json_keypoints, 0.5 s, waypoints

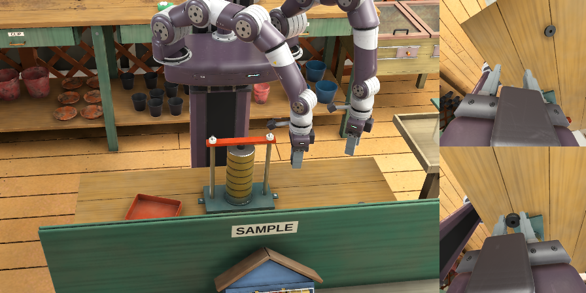R 375 186 120, 1 1 -100, 100 -9 1, 30. L 353 375 150, 0 0 -100, 83 -56 0, 50. Base. Camera 1605 -217 1168, -78 10 -62, 11 99 2
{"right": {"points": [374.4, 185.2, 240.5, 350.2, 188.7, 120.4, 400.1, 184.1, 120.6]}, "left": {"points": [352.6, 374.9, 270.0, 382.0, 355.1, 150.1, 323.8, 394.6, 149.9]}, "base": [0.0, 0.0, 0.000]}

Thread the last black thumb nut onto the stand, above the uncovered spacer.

{"right": {"points": [355.8, 153.7, 332.3, 337.3, 148.2, 212.2, 376.3, 160.2, 212.5]}, "left": {"points": [415.8, 383.9, 232.8, 451.3, 376.2, 113.1, 382.7, 391.5, 112.4]}, "base": [0.3, -0.4, 0.000]}
